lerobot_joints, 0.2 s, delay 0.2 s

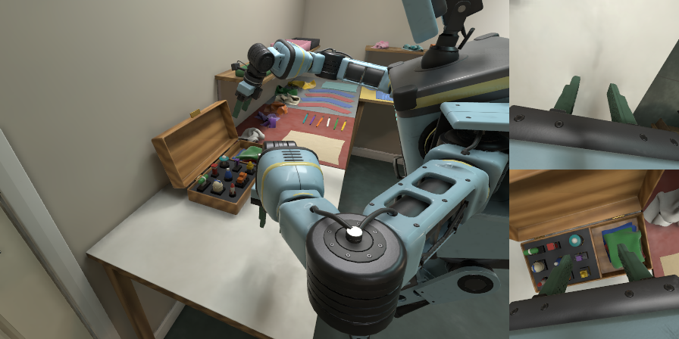R joints 120 17 -85 73 75 -86 56, 655 -92 1042, 37 -2 -93, -2 -100 2, 69. L joints 108 65 -93 128 82 -85 -24, 389 280 894, 0 1 -100, -100 -3 0, 43. Torso joints 425. Base. Camera 267 738 1374, 30 -78 -55, -93 -38 3
{"right_j1.pos": 120.3, "right_j2.pos": 17.3, "right_j3.pos": -85.2, "right_j4.pos": 72.8, "right_j5.pos": 74.6, "right_j6.pos": -86.5, "right_j7.pos": 56.4, "right_grip.pos": 63, "left_j1.pos": 107.5, "left_j2.pos": 64.5, "left_j3.pos": -92.8, "left_j4.pos": 127.7, "left_j5.pos": 81.7, "left_j6.pos": -84.9, "left_j7.pos": -24.5, "left_grip.pos": 39, "t1.pos": 424.6, "forward.pos": 0.0, "left.pos": 0.0, "turn_left.pos": 0.0}

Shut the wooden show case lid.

{"right_j1.pos": 123.6, "right_j2.pos": 11.3, "right_j3.pos": -85.2, "right_j4.pos": 67.1, "right_j5.pos": 72.2, "right_j6.pos": -83.2, "right_j7.pos": 56.7, "right_grip.pos": 73, "left_j1.pos": 107.2, "left_j2.pos": 64.4, "left_j3.pos": -93.0, "left_j4.pos": 127.5, "left_j5.pos": 81.5, "left_j6.pos": -84.6, "left_j7.pos": -24.5, "left_grip.pos": 39, "t1.pos": 426.3, "forward.pos": 0.0, "left.pos": 0.0, "turn_left.pos": 0.0}
